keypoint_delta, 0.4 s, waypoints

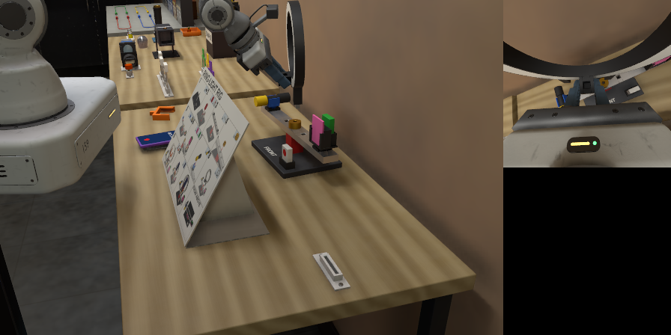R 67 315 1102, 64 73 22, 4 25 -97, 24. Base. Camera 1220, -1 44 90, 100 2 0

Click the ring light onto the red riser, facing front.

R505519478485519475493499522 B500500500
